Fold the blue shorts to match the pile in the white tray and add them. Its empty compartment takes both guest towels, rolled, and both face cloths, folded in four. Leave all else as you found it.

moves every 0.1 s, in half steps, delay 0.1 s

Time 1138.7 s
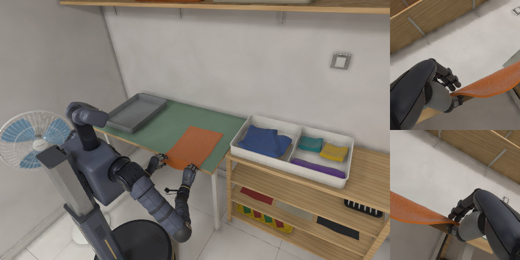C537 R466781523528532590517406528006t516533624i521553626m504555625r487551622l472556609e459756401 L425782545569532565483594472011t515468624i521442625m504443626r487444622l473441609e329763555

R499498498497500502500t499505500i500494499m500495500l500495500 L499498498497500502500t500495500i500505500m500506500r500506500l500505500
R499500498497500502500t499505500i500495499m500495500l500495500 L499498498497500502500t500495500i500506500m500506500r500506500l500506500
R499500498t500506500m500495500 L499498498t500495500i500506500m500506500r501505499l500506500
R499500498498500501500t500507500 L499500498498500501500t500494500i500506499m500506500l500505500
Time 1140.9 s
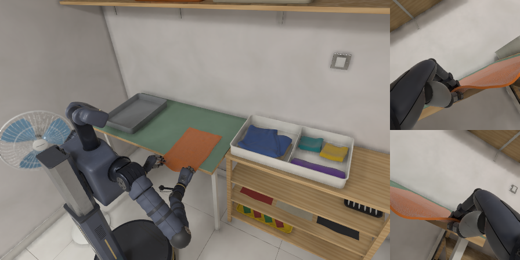C537 R462778516524554581529417547000t515536625i520549625m504548626r487547622l472549609e460748391 L421778539562554557470583453000t516464626i521450626m504451627r488453621l472451609e325763555

R502480506476500514500 L505480506477498516500
R505480509474500513500 L505480509477498516500
R505482509473502514500 L506482511475500517500
R505484509473502514500 L506482511475500517500e516488513
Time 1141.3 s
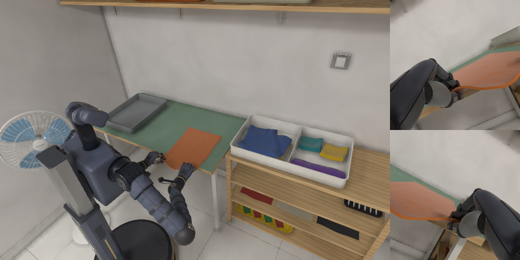C537 R462774517517572567538432562000t515536625i520548625m504548626r487547622l472549609e468741393 L422775540553572545461568437000t516464626i521450626m504452626r488453621l472451609e326762557

R505486509473502514500 L507484509477498516500
R506488511474502515500 L507488509477498516500
R506492511474502515500 L506490511476498519500
R506494511473500514500 L507492512476500519500
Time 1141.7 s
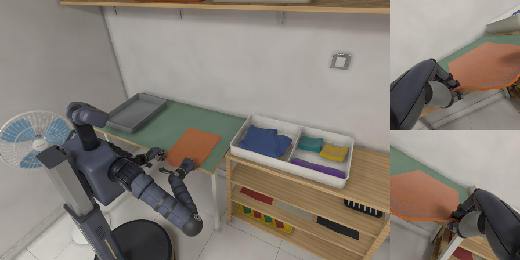C537 R463772518510585552546450573000t514536625i520548625m504548626r487547622l472549609e475736400 L423772542542585531454550427000t516464626i521450626m504452626r488453621l472451609e330760559

R507494512473500514500 L508494514477500516500m500505497
R508494514476500514500 L510494515477500516500e517486512
R508494514476500514500 L510494515477500516500e520484512
R508496514474500515500 L511494517475500517500
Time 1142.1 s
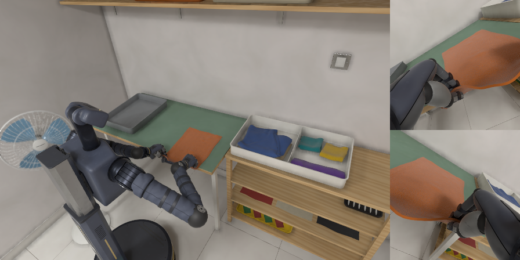C537 R465771520501594535550470581000t514536626i520548625m504548626r487547622l472549609e480734408 L425771544531594515449530419000t516464625i521449626m503453626r488453621l472451609e334757561

R510496515473502514500 L511496517475498517500
R509496518473502514500 L511496517477500516500
R509496518474500515500 L511496517477500516500
R510498515476500514500 L510498520475500517500
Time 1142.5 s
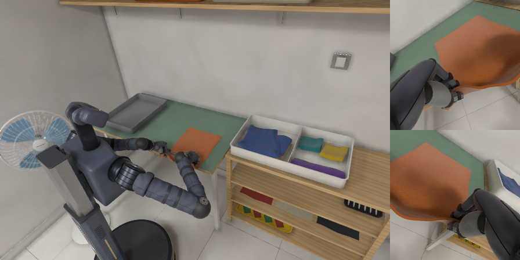C537 R466771523490598515553492585000t514536626i520548625m504548626r487547622l472549609e484733419 L427771547519598498447508416000t516464625i521449626m503453626r488453621l472451609e338755562

R510498515474500513500 L512498519475500517500
R509498518474500513500e511492555 L512498519477500516500
R509500518476500514500 L511500517477500516500
R511502517474500515500 L511502517477500516500
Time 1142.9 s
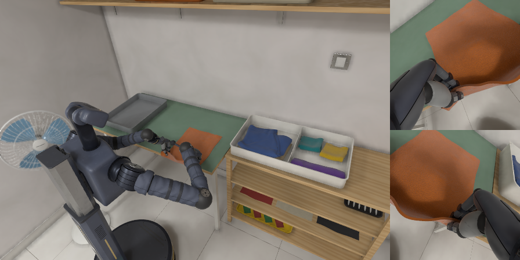C537 R468771526481598499552511584000t514535626i520548625m504548626r487547622l472549609e485732428 L428770550508598482447489416000t516464625i521449626m503453625r488453621l472451609e342754563

R510504515474500515500 L512504519477500516500
R510506515476500514500 L510508520477500516500
R511508517476500514500 L510508520477500516500
R509510518474500513500 L511508517475500517500e524480504
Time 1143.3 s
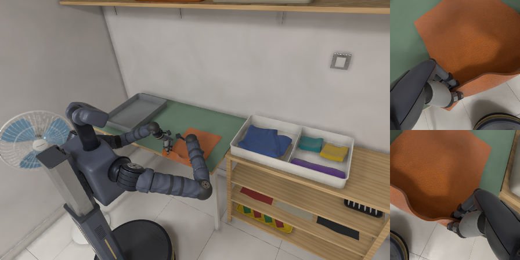C537 R469771528470593480550533580000t514535626i520548625m504548626r487547622l472549609e486732439 L430771553496594465450468420000t516464625i521449626m503453625r488453621l472451609e347751563

R509512518474500513500 L511512517475500517500e523472513
R511514517476500514500 L510514520477500516500e519468518
R511514517476500514500 L512516519477500516500e521466517
R510514515477500513500 L512514519477500513500e523466513
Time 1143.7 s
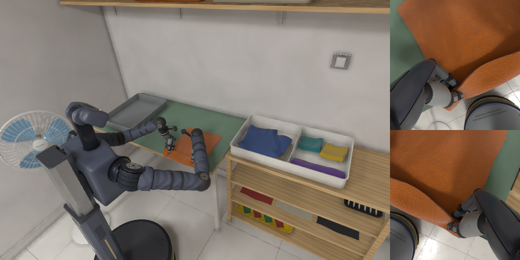C537 R471774531460584463545553572000t514535626i520548625m504548626r487547622l472549609e484731451 L432774557484584448455447428000t516464625i521450626m504453625r488453621l472451609e352746565

R507512512480498510500 L508510514481500512500e519470511
R505508509485498507500 L505508509488500507500e513480507
L504504505494500502500
L501500502498500501500
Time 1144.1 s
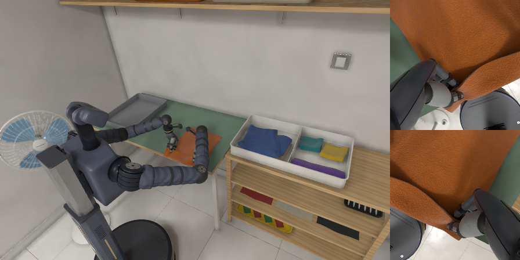C537 R473776534454574451539567563000t514535626i520548625m504547626r487547622l472549609e481730462 L434776559477574437460434436000t516464626i521450626m504453625r488453621l472451609e356740567

hold
hold
hold
hold
L498502501
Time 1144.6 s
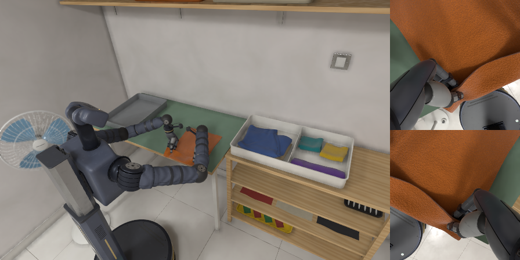C537 R473776534454574451539567563000t514535626i520548625m504547626r487547622l472549609e481730462 L434776559477574437461433437000t516464626i521450626m504453625r488453621l472451609e357739567

hold
hold
hold
R498502497501502502500 L496500495
R495502491 L494500492e491496507
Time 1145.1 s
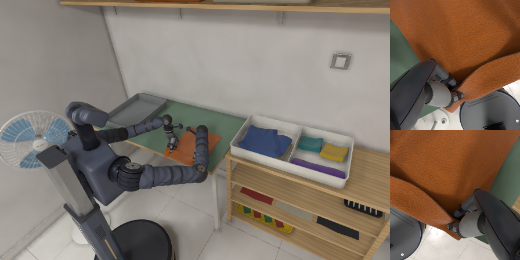C537 R473776534454574451539567563000t514535626i520548625m504547626r487547622l472549609e481730462 L434776559477574437461433437000t516464626i521450626m504453625r488453621l472451609e356739567

R494502489 L493500491e489492511
R495500491498500501500 L494500492e490492510
hold
R499500498 L499500498
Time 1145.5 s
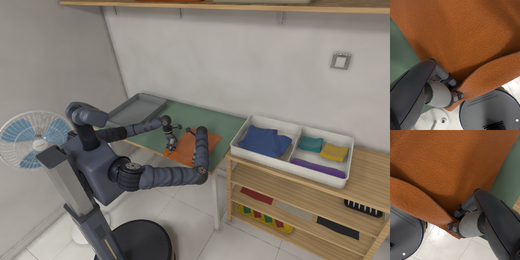C537 R472776532453573451539567563000t514535626i520548625m504547626r487547622l472549609e482730460 L433776558477574437460433437000t516464626i521450626m504453625r488453621l472451609e355738569

hold
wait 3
R501498502503500498500t502518494i500493497m500497498r500501500l500501500 L501498502503500498500t500483494i499509496m501502498r500498500l500499500
R502496503509500495500t501510497i501502500m500504499r500507500l499506500 L501494502506500495500t500492497i500501499m500495500r499493501l499495500
R504492505512500493500t501500499i501512502m500511500r500513500l499510501 L502492503512500493500t499501498i500491500m500488500r500488500l499490500
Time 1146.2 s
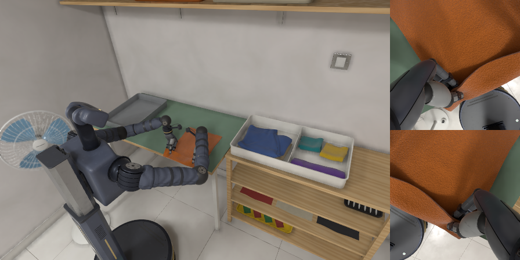C537 R472776532453574452540566563000t514535626i520547625m504547626r487547622l472549609e482730459 L433776558477575437460434436000t516464625i521450626m504453625r488453621l472451609e354738569

R504492505515500490500t500496499i500515502m500514500r500510500l500512500 L502492503515500490500t499505499i500489500m500488500r500491500l500488500
R503492508517500489500t501495499i500515500m500512500r500509500l501508500 L504492505515500490500t499506499i500490499m500489500r500492500
R503496508517500489500m500506500l501506499 L504496505515500490500t499505500r500494500l500494500
R502496506517500489500t500499500i500503499m500501500 L502498503517500489500t500502500i500499500m500498500l501496500
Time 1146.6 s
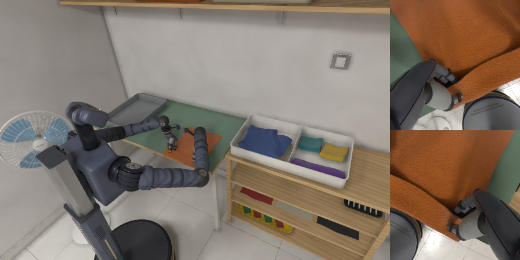C537 R473775534459583462544555571015t515532624i521561626m504562625r487561621l472562609e483731454 L434775559483583446456445429014t515468624i521438625m504439625r487440622l472438609e352738570

R504498505517500489500l500502500 L502498503517500489500l501498500
R504498505517500489500 L502498503517500489500
R504500505517500489500i500499500 L502500503517500489500
R502500506517500489500 L502500503517500489500
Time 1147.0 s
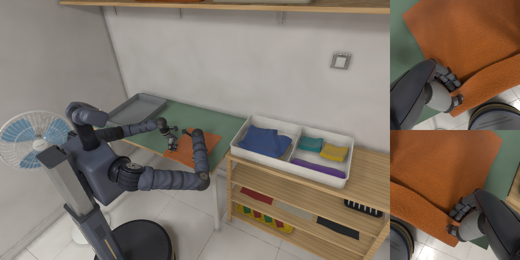C537 R474775535466589471548543576016t515532625i521563626m504562625r487563622l472565609e484732450 L435775560489589456452457424016t515469624i521438625m504438625r487437621l473435609e349739571

R504502505517500489500 L501500504517500489500
R504502505518500491500 L501502504517500489500
R502504503517500492500 L502504503515500490500
R501504502512500493500 L502504503512500493500
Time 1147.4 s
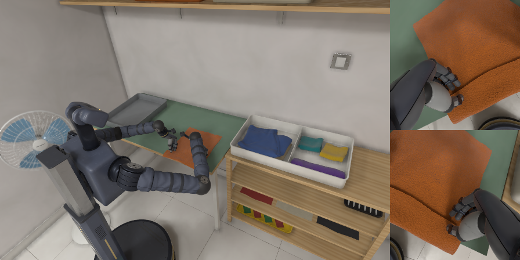C537 R475775537473595483551529581016t515532625i521562626m504562625r487563622l472565609e484733445 L435775562497595468449471419016t515469624i521438625m504438625r487437621l473436609e346740571

R500502503508500494500 L501504502509500495500
R500502500505502496500 L500502500505500496500
hold
R500500500
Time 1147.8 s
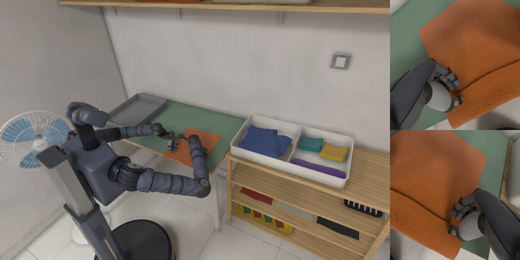C537 R475776538477597490552521583016t515532625i521562626m504562625r487563622l472565609e484734442 L436776562501597475448479417016t515469624i521438625m504438625r487437621l473436609e345741571

hold
hold
hold
R500486500504500499500t500492500i500508500m500508500r500508500l500508500 L500488500503500498500t500509500i500491500m500491500r500491500l500491500
R499474498509498495500t500484500i500516500m500515500r501511500l500513500 L499474498508498494500t500517500i500482500m500484500r500483500l500486501
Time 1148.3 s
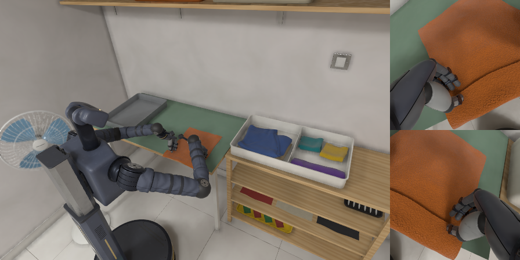C537 R475776538477597490552521583016t515532625i521562626m504562625r487563622l472565609e484734442 L436776562501597475448479417016t515469624i521438625m504438625r487437621l473435609e345741571

R499466496513498494500t500480500i500519500m500519500r501516500l500515500 L498466497511498491500t500519500i500481500m500484500l499482500e495488509
R495466494518500494500r500513500l501511500 L496466495514500489500m500487500r500488500l500487499
R494472489523500490500m500507500r500510500e507492457 L493474491522500485500
R489482483529500485500l500505500 L489482483528500481500
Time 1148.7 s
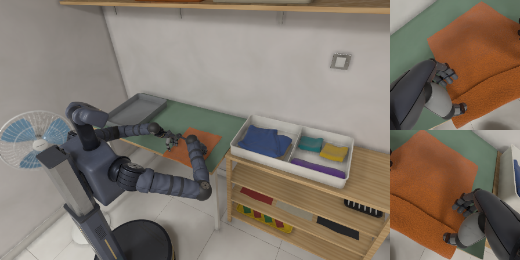C537 R475769537482598502553508585055t515512625i521582626m504582625r488580622l473582609e485733438 L436769562509598484447491415055t515488624i521418625m504419625r487419622l472416609e344739573

R485488474532500485500 L485486474528500478500
R481490466533500484500 L480488468528500478500
R479492463533498484500 L477492465528502478500
R477494462533498484500 L476496463530502479500
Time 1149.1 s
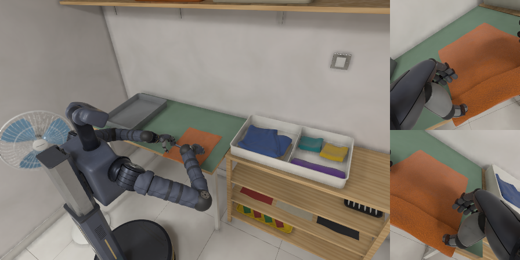C537 R472766532494597525552481584058t515510625i521582626m504583625r488583622l472586609e484733424 L433766557525597506448518417057t515490624i521417625m504417625r487417622l472415609e339742572

R479496463532500485500 L477498465530500479500e488516491
R478500466532500485500 L480500465528500478500e490516490
R480504468533498484500 L480504468528500478500e490520487
R480508468532498482500 L480508468530502479500
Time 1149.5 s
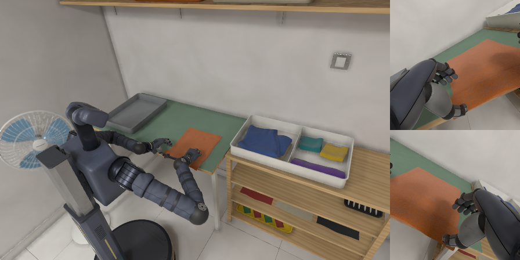C537 R467765525506586550546453575058t515510625i521583626m504583625r488584622l472586609e478735405 L428765549542586528454547425057t515490624i521417625m504417625r487417622l472415609e335747570

R481514466532498482500 L480512468531502481500
R481518469533498484500 L480516468530502479500
R482522471533500484500e440540450 L482522471530502479500
R486526476532500482500e430548456 L485526474530502479500
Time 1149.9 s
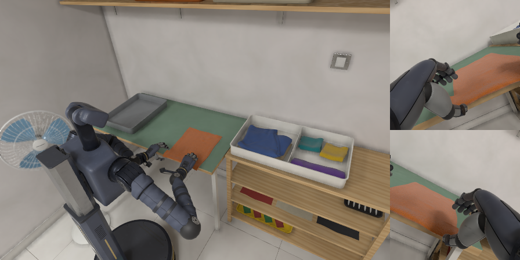C537 R464767519514572568539433563058t515510625i521583626m504583625r488584622l472586609e471739395 L424767544554573543460567437057t515490624i521417625m504417625r487417622l472415609e333751567

R492530481529500482500e423554467 L489528483528500481500
R497536487528500483500e437548481 L494530489528500481500e493522478
R499542496526500485500e464536503 L498536497528500483500e486528476
R501544504524500486500e484530518 L501542502523502487500e490524477
